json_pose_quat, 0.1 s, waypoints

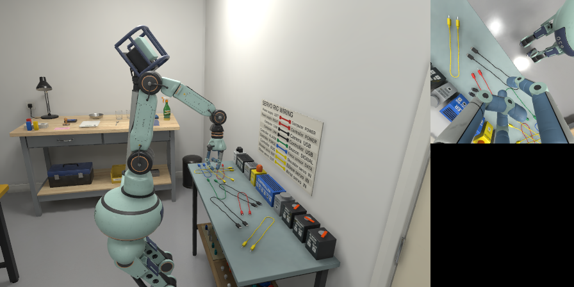R 330 -87 256, -4 -17 -98, -39 91 -14, 26, tips 0 28 103, 15 9 147, -15 9 147. Base. Camera 4 -1278 795, 24 92 -32, 97 -25 3
{"arm": {"position": [0.330, -0.087, 0.256], "rotation": [0.038, 0.196, -0.977, 0.078], "gripper": 0.026, "thumb": [0.000, 0.028, 0.103], "index": [0.015, 0.009, 0.147], "middle": [-0.015, 0.009, 0.147]}, "base": [0.000, 0.000, 0.000]}

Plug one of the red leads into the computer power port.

{"arm": {"position": [0.338, -0.057, 0.225], "rotation": [0.039, 0.298, -0.947, 0.112], "thumb": [0.000, 0.028, 0.101]}, "base": [0.000, 0.001, -0.001]}
